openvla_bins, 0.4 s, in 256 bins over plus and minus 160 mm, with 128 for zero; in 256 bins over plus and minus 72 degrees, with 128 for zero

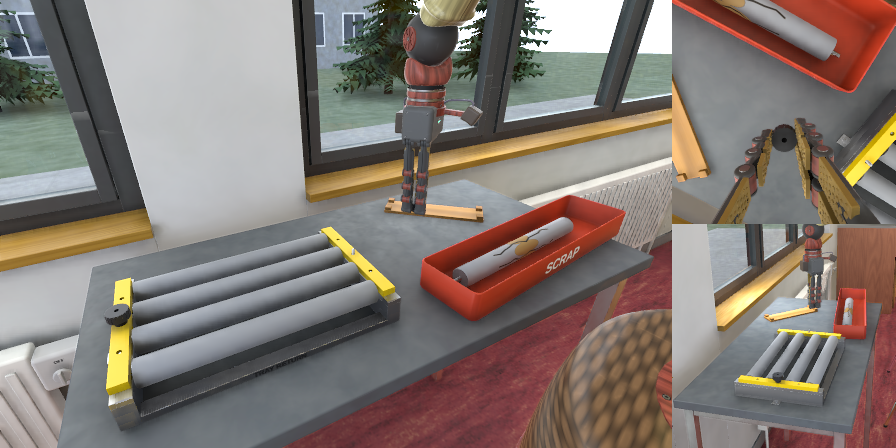R 157 -48 694, 3 88 47, -46 42 -78, 27. Camera 1254, -3 -89 -46

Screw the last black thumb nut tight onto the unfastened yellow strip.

87 142 104 126 51 88 33
